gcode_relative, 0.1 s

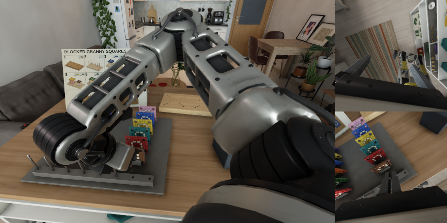R 339 -234 116, 12 -56 -82, -98 -20 -1, 5. L 290 330 241, 0 0 -100, 0 -100 0, 110. Base. Head -53 34. Camera 93 -71 448, 49 -66 -56, -80 -60 0

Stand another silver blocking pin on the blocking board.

T1 G91 G1 X1.0 Y-11.4 Z15.7 A0.0 B0.0 C0.0 S0.0
